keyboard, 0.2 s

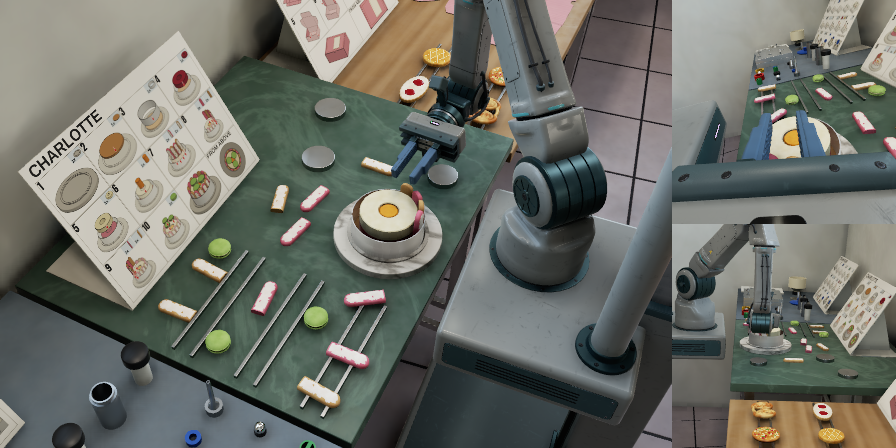R 117 932 972, -54 15 -83, -82 9 56, 26. Base. Camera 1065, 0 74 67, 100 1 0

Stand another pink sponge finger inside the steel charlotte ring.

> a11 f3 s23 i13 q10 j3 z5
